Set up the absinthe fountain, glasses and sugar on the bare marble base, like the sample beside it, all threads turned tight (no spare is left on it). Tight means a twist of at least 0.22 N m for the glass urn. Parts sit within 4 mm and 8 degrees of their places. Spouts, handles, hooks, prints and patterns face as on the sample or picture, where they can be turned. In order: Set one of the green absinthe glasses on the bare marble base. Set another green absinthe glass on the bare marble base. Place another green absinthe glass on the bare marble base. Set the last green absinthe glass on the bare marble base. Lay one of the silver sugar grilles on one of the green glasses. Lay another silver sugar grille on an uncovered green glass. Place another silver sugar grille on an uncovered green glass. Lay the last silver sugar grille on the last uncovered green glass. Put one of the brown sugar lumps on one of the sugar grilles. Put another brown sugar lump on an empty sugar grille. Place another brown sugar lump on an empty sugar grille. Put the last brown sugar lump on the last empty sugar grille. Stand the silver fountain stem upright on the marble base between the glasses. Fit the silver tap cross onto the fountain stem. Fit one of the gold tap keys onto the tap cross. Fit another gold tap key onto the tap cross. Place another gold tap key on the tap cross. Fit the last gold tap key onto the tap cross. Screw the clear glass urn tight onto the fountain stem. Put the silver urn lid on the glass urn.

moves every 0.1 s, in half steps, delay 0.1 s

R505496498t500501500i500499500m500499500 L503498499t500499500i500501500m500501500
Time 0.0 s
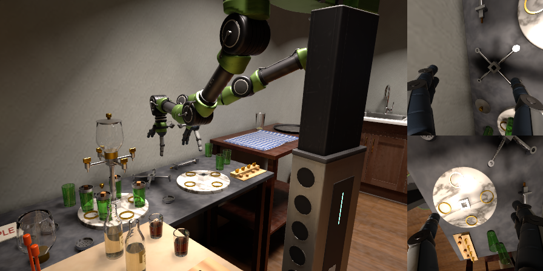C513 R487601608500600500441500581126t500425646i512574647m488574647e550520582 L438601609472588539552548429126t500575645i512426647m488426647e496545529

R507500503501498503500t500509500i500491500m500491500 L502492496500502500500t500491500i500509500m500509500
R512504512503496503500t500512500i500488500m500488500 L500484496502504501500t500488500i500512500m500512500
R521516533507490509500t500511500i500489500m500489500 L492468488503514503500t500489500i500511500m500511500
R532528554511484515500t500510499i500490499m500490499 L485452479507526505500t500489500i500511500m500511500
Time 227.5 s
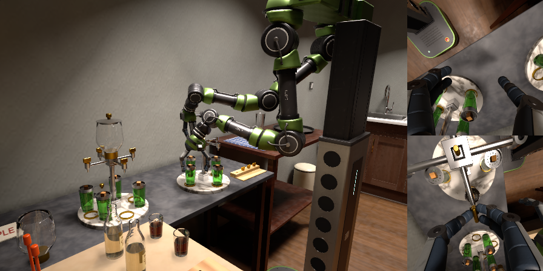C513 R485586586507600494560491421007t500488646i512510647m488514646e577536587 L493610545500600499402500480093t500556646i512446647m488446647e587568510

R521458513500498500500t500491500i500510500m500509500
R544454529t500487500i500514500m500512501
R567456547500496500500m500508501 Li500499500m500499500
R592466564500496500500m500503500
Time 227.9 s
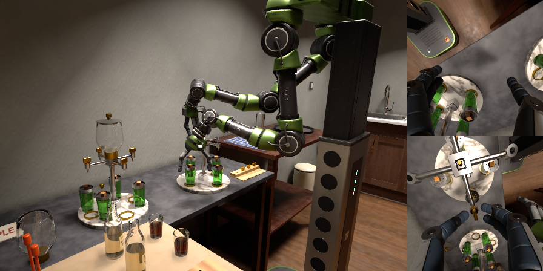C513 R489580589507600494561491421027t500478646i512521647m488523647e579538588 L493610545500600499402500480117t500568645i512433646m488433646e587568510

R610480578500494500500
R621492585500494500500
R624504586500494500500
R624514586498494499500
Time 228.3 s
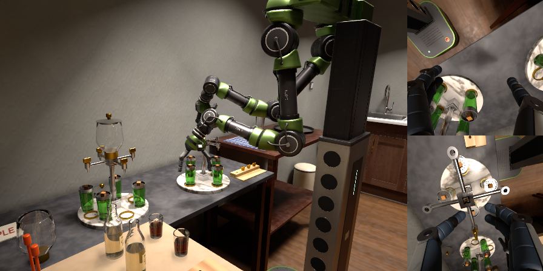C513 R505577601507600494563491423034t500474646i512525647m488525646e591550594 L493610545500600499402500480118t500568645i512433646m488433646e587568510

R623522585
R623532585500494500500
R621540585500494500500
R618550581500494500500
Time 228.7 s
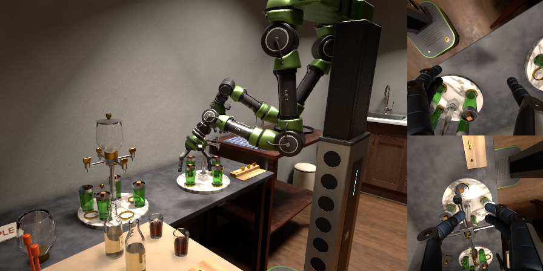C513 R524581614507600494565491425034t500474646i512525647m488525646e608560599 L493610545500600499402500480118t500568645i512433646m488433646e587568510

R614558580500494500500
R609572576
R603582571500496500500
R594594565500496500500
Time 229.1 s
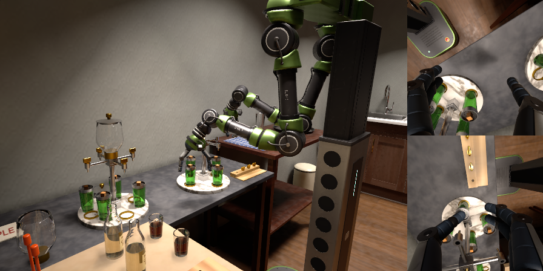C513 R540589626506600494568491427034t500474646i512525647m488525646e626567602 L493610545500600499402500480118t500568645i512433646m488433646e587568510

R586604559
R573612550500496500500
R561618541
R548618531
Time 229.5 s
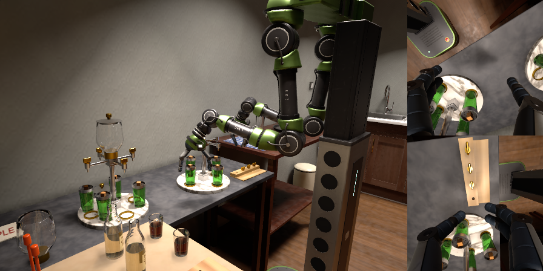C513 R554605636507600493569491428034t500474646i512525647m488525646e641569600 L493610545500600499402500480118t500568645i512433646m488433646e587568510

R536616522
R526608515
R518596510
R511574505
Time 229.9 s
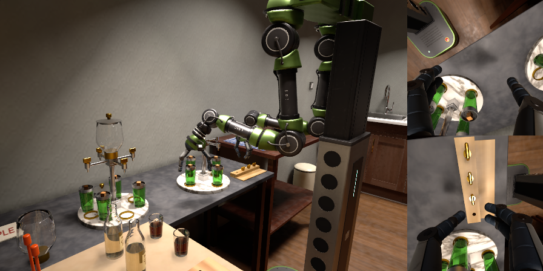C513 R561626640507600493570490429034t500474646i512525647m488525646e648569597 L493610545500600499402500480118t500568645i512433646m488433646e587568510

R507550503
R504528500501498503500
hold
hold
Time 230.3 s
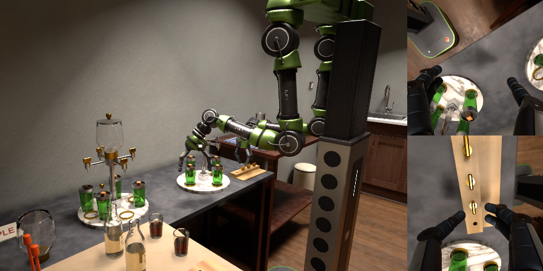C513 R562634641507600493570491429034t500474646i512525647m488525646e649569597 L493610545500600499402500480118t500568645i512433646m488433646e587568510

R502500501500500500500
R502498501
hold
hold
R501506498t500505500i500494500m500495500
